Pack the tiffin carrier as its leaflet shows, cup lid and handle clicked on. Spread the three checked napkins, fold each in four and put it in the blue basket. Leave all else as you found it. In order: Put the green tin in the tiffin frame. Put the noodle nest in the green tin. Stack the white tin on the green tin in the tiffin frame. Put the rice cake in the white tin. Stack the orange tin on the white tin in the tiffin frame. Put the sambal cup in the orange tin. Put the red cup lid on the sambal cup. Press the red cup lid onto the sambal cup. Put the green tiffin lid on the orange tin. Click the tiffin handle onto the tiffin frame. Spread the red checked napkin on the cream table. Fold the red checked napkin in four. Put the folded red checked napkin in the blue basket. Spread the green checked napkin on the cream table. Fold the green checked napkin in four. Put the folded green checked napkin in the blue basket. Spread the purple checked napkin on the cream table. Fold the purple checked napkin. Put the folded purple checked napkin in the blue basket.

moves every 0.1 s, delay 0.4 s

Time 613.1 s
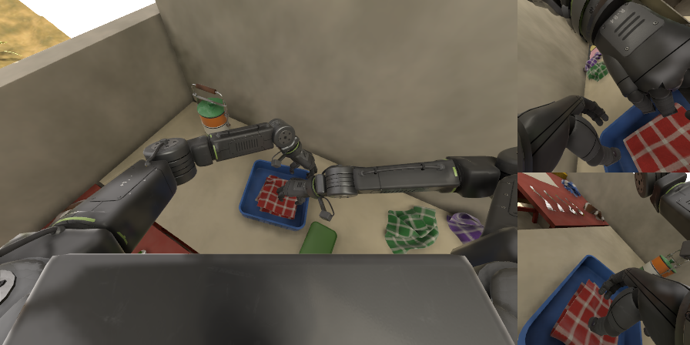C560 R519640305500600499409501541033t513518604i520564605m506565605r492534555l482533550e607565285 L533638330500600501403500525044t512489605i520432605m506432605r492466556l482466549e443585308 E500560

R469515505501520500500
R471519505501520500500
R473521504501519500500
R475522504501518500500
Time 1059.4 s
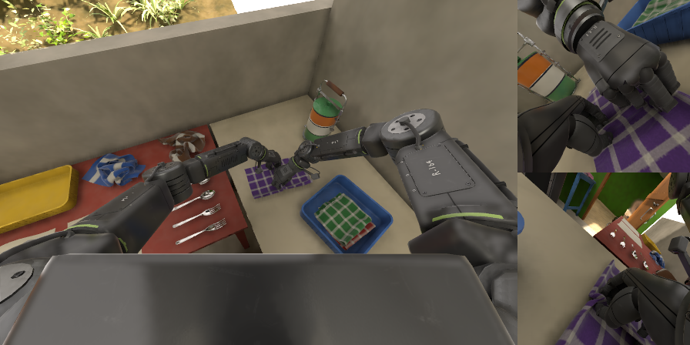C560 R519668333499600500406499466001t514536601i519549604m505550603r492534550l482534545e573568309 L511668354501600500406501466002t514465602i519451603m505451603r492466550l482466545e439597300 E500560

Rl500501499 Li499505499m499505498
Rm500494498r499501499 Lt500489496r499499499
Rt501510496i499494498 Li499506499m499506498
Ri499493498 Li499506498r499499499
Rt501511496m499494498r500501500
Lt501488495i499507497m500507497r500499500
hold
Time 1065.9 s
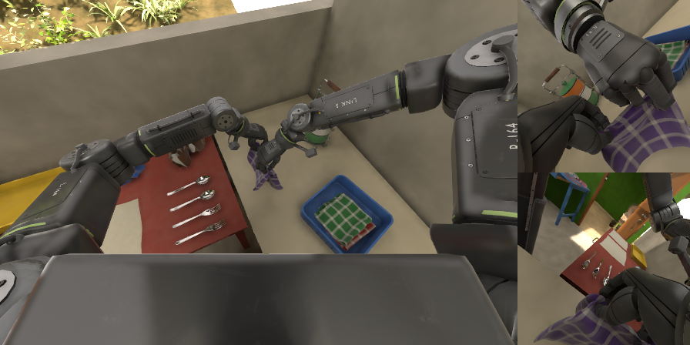C560 R502624326500600500406499466000t513535603i519548605m505548604r492536547l482535543e576536309 L494624347501600500406501466000t514465603i519452604m505453604r491464547l482465543e409581301 E500560

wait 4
R500500499499500504500 L500500499499500504500
R501501500497500508500 L501501500498500508500
R502502500496500511500 L502502500496500511500
R503502500496500512500 L503502500496500513500
R503503499496500513500 L502502499496500513500
R502502499496500513500 L502501499496500513500
R502503499495500513500 L501501499496500512500
R501502499495500512500 L502502500495500512500e520486512
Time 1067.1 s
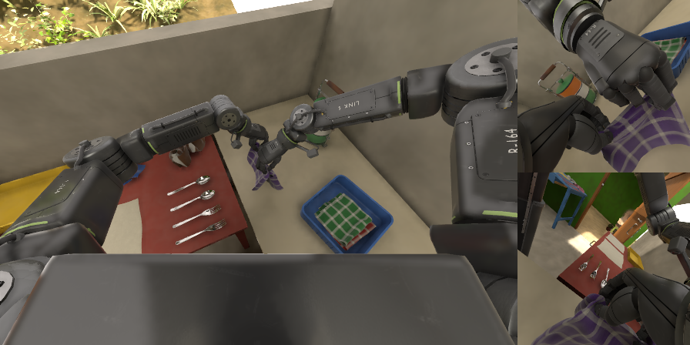C560 R502624326491600496407490466000t513535603i519548605m505548604r492536547l482535543e581543308 L495625348493600497406492466000t514465603i519452604m505453604r491464547l482465543e413579304 E500560

R501503500495501512500 L501502500495500512500e520482513
R501503500496501512500 L502502500496500512500e521477514
R502503499496500513500 L501502499496500513500e522476513
R501502499496500512500 L501502499496500512500e523478512
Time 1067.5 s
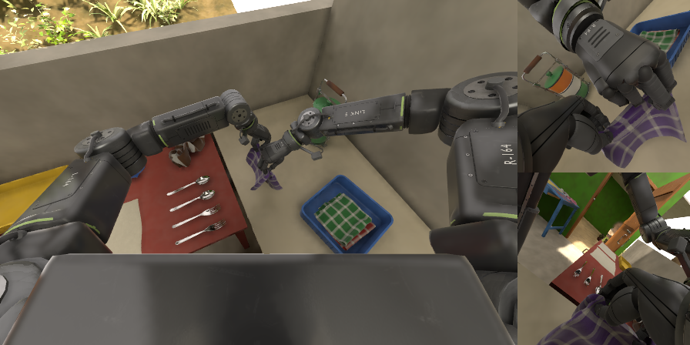C560 R502625326476597491409475466000t513535603i519548605m505548604r492536547l482535543e587552305 L495625348478597492409477467000t514465603i519452604m505453604r491464547l482465543e419576308 E500560

R501501499497500509500
hold
L499499500
L499499499500500501500
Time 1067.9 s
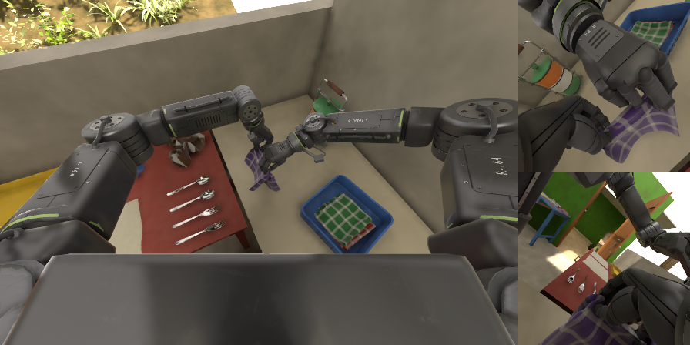C560 R503626326463592486414461468000t513535603i519548605m505548604r492536547l482535543e589560302 L495626347464593487413462468000t514465603i519452604m505453604r491464547l482465543e425568312 E500560

L499499499
hold
hold
hold
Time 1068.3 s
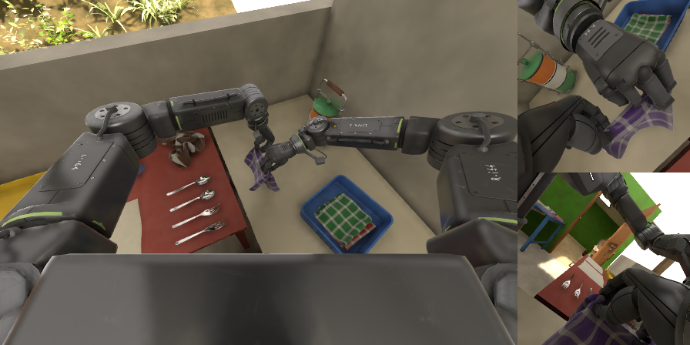C560 R503626326457589485416455469000t513535603i519548605m505548604r492536547l482535543e590563301 L495626348460590486415457469000t514465603i519452604m505453604r491464547l482465543e427566313 E500560

hold
hold
hold
hold
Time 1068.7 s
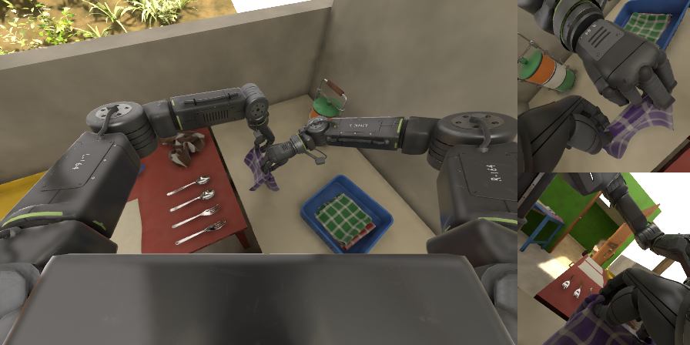C560 R503626326458589485416455469000t513535603i519548605m505548604r492536547l482535543e590563301 L495626348459590485415457469000t514465603i519452604m505453604r491464547l482465543e428566313 E500560

hold
hold
hold
hold
hold
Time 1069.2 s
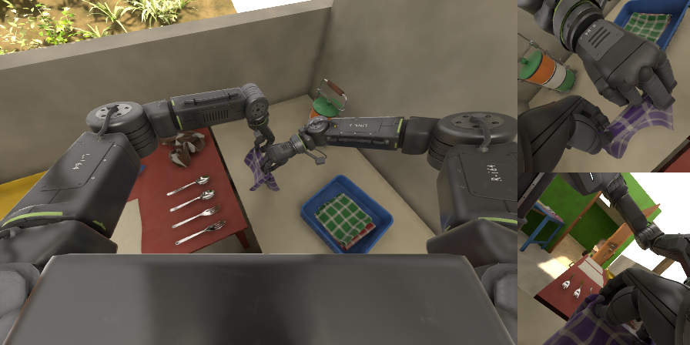C560 R503626326458589485416455469000t513535603i519548605m505548604r492536547l482535543e590563302 L495626348459590486415457469000t514465603i519452604m505453604r491464547l482465543e428566313 E500560

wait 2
R499506499 L500505499
R500512499500500499500 L500511499500500499500
R500517499 L501516499
R501518499 L501517500
R505516500 L505516501
R509513503 L509513503
R513511504 L512511504
R514510505 L514510504
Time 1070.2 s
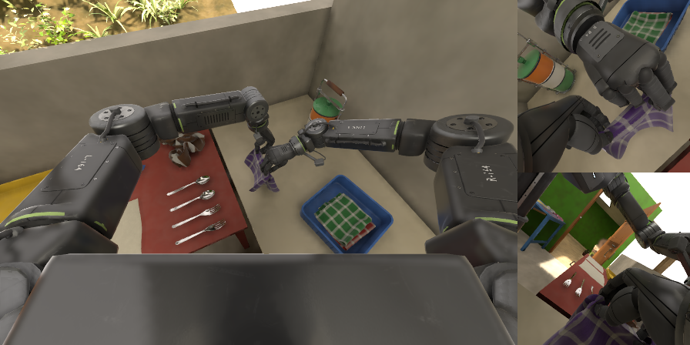C560 R503630326458589484416455470000t513535603i519548605m505548604r492536547l482535543e589565302 L495630348460590485415457469000t514465603i519452604m505453604r491464547l482465543e428569313 E500560

R515509504 L515509505
R516508505500500499500 L516507505
R517506505 L517506505
R517506505 L517506505
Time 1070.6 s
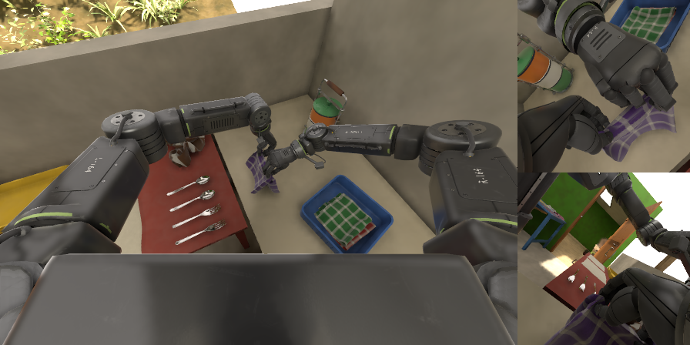C560 R506635328458589484416455469000t513535603i519548605m505548604r492536547l482535543e589568301 L498635349460590485415457469000t514465603i519452604m505453604r491464547l482465543e433571313 E500560

R517506505 L517506505
R517506505 L517505505
R517505506 L517505505
R516505505 L515505505
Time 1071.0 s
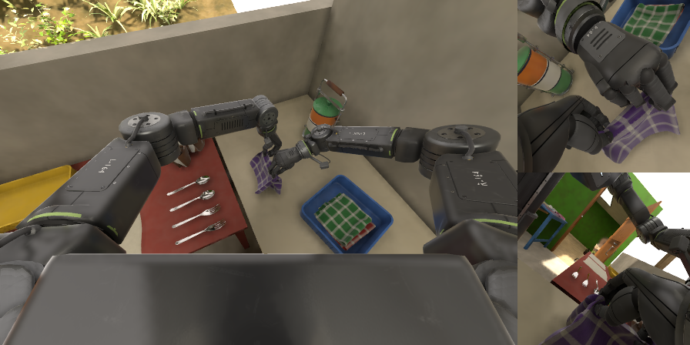C560 R511638329459590484416456470000t513535603i519548605m505548604r492536547l482535543e590569300 L504638351460590485415457469000t514465603i519452604m505453604r491464547l482465543e441573313 E500560

L510503503
R505501501 L505501501
hold
hold
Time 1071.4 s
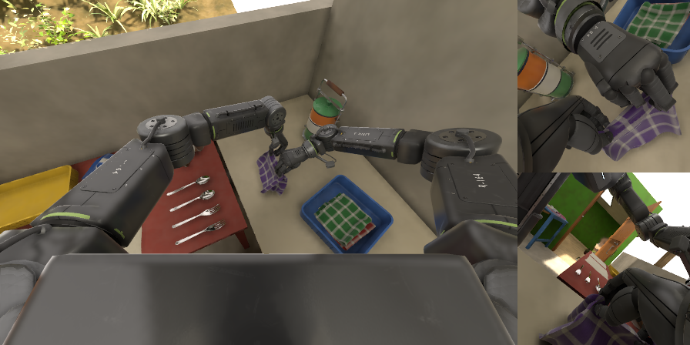C560 R517640332459590484416456470000t513535603i519548605m505548604r492536547l482535543e590570299 L510640353460590485415457469000t514465603i519452604m505453604r491464547l482465543e449574312 E500560

hold
hold
hold
R498499499
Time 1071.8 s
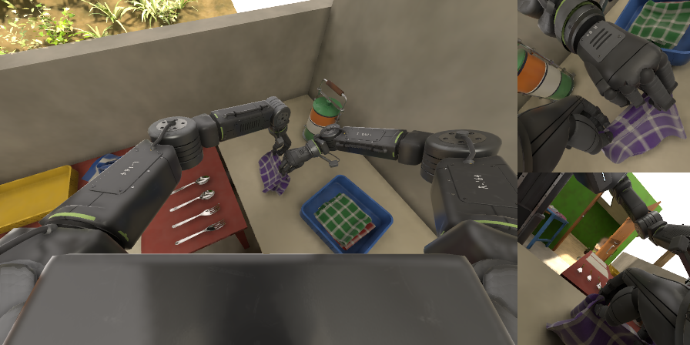C560 R519641333459590484416456470000t513535603i519548605m505548604r492536547l482535543e590570299 L512641354460590485415457469000t514465603i519452604m505453604r491464547l482465543e451574312 E500560

hold
hold
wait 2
R505501500501500499500 L504501501500500498500
R510502502501500497500 L509503503501500496500
